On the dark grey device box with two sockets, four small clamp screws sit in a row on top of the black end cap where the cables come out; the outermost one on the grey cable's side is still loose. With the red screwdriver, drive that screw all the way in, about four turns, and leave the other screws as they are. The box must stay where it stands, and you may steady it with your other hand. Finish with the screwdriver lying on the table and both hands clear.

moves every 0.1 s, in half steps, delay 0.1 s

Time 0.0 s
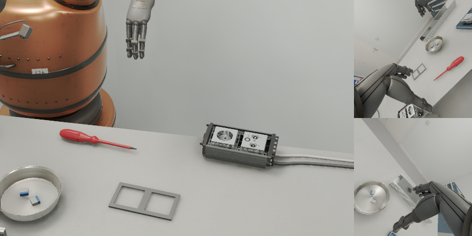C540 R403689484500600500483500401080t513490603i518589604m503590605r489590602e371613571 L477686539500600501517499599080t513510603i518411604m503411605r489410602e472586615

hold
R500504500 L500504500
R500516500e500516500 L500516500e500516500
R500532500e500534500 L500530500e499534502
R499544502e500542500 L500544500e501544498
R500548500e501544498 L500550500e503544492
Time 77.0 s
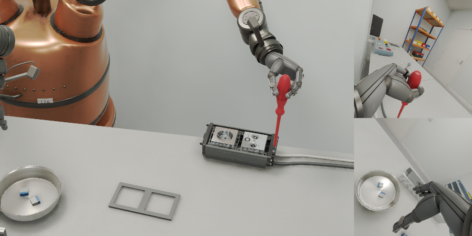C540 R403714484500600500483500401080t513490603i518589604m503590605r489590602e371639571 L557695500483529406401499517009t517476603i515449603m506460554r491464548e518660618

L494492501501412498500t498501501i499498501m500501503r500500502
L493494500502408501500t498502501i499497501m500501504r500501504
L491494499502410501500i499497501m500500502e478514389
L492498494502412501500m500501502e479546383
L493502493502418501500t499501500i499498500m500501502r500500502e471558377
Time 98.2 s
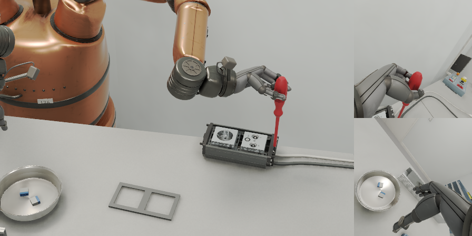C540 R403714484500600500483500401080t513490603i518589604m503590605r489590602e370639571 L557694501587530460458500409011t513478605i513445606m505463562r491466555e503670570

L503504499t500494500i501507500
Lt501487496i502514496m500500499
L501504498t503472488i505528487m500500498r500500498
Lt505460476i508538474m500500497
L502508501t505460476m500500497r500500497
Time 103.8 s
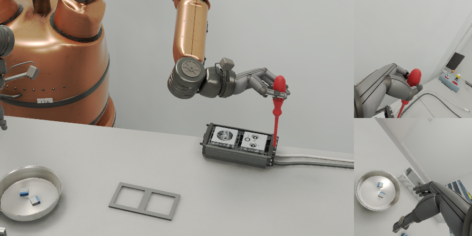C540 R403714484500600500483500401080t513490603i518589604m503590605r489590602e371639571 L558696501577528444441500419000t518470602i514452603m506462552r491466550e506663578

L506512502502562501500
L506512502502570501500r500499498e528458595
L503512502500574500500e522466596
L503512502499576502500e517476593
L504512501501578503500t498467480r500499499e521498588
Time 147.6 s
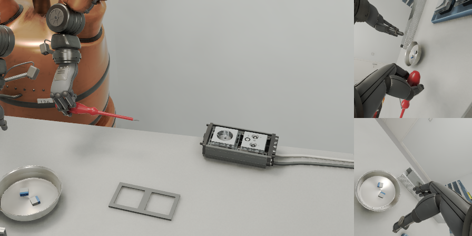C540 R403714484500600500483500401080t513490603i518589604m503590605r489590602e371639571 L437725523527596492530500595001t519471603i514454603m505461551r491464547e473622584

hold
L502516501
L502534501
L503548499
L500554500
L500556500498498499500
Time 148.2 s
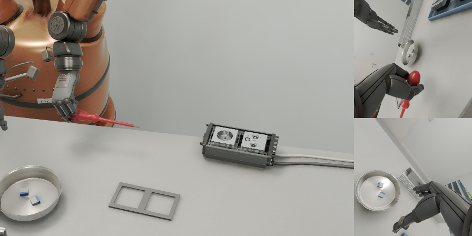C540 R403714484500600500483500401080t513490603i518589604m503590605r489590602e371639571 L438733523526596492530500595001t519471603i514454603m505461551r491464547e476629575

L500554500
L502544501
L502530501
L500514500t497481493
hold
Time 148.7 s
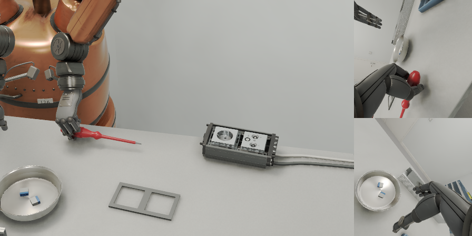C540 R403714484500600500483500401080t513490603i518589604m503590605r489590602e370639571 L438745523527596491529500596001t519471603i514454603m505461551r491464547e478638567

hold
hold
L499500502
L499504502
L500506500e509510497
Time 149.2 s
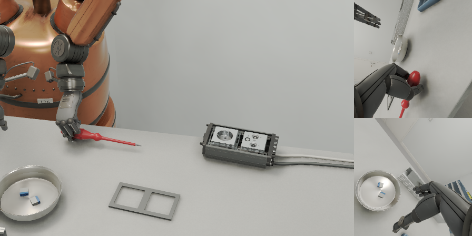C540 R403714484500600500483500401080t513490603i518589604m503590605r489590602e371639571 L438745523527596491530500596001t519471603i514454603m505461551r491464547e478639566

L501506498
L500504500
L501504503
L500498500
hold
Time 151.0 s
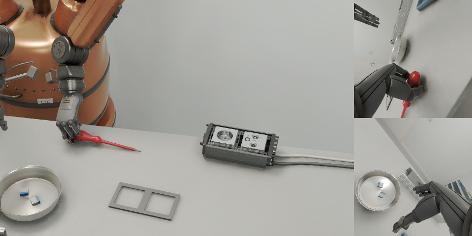C540 R403714484500600500483500401080t513490603i518589604m503590605r489590602e370639571 L438746523527596491530500596008t519476603i513449604m505461552r491464547e479640566

hold
Lt498503501i500495501m500501503r500501503
Lt496504501i500493501m500502506r500501504
Lt494507501i500491501m500501505r500501504
Lt496503500i500496500m500500505r500501504
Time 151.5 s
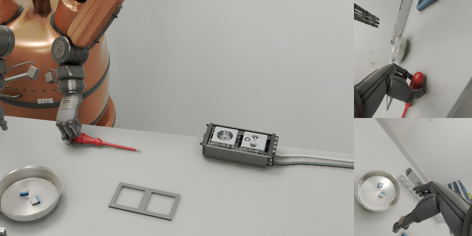C540 R403714484500600500483500401080t513490603i518589604m503590605r489590602e370639571 L438746523527596491530500596016t516480604i513441605m505463557r491465551e479640566

Lt498503500i500498500m500500504r500501504
L500498500m500501504
Lt500502500i500499500
hold
L500496500t500504500i500496500
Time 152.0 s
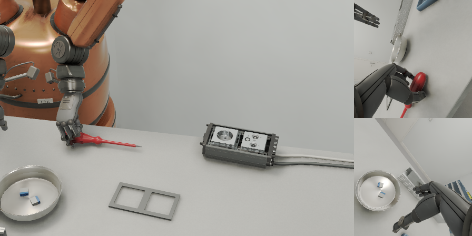C540 R403714484500600500483500401080t513490603i518589604m503590605r489590602e370639571 L438746523527596491530500596022t513485604i513437605m505464562r491466555e479640566

L500492500t500503500
L500484500t500505500i500495500
L499472502
L499456502t500505500i500495500
L500436500
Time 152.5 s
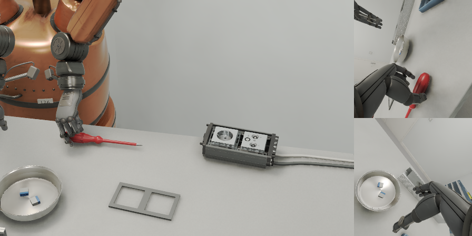C540 R403714484500600500483500401080t513490603i518589604m503590605r489590602e370639571 L438741523527596491530500596029t513490604i513432605m505464562r491466555e477634571

L497422501t500504500i500496500
L497418501499500502500
L500428500
L500446500
L500466500
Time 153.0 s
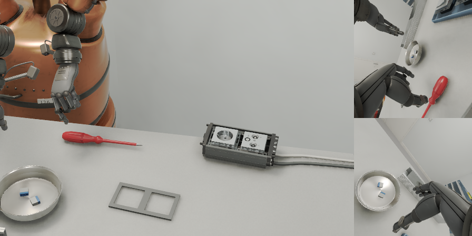C540 R403714484500600500483500401080t513490603i518589604m503590605r489590602e370639571 L438722523526596491529501596036t512494605i513427605m505464562r491466555e472619588

L500484500
hold
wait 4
L502500501
hold
hold
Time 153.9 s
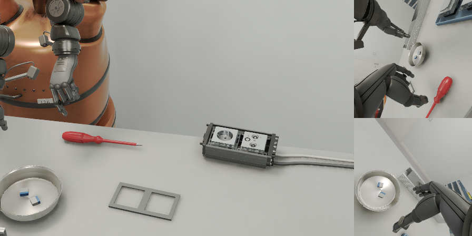C540 R403714484500600500483500401080t513490603i518589604m503590605r489590602e370639571 L438719523526596491529501596036t512494605i513427605m505464562r491466555e471618590

hold
hold
hold
hold
hold
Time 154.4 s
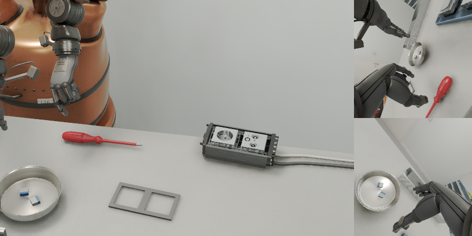C540 R403714484500600500483500401080t513490603i518589604m503590605r489590602e370639571 L438719523526596491529501596036t512494605i513427605m505464562r491466555e471618590

hold
hold
hold
hold
hold
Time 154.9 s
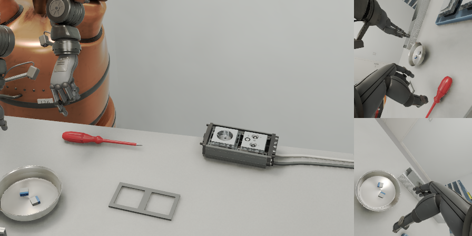C540 R403714484500600500483500401080t513490603i518589604m503590605r489590602e370639571 L438719523526596491529501596036t512494605i513427605m505464562r491466555e471618590

done
